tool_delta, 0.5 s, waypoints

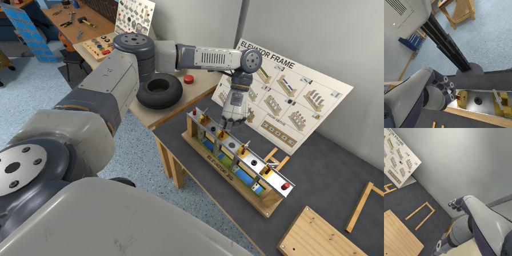R 580 145 -53, 0 100 0, 56 0 83, 96, tips 15 -12 123, 21 106 124, 4 106 125, -13 107 122, -28 104 102. L 121 474 379, 0 100 0, 28 0 96, 0, tips 19 -39 124, 28 -55 126, 5 -49 123, -10 -43 56, -22 -41 51. Base. Camera 701, 0 79 62, 100 0 0

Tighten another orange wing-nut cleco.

R501500500 L502502501500500482524t497513500i496487499m500482502r500502504l501502505
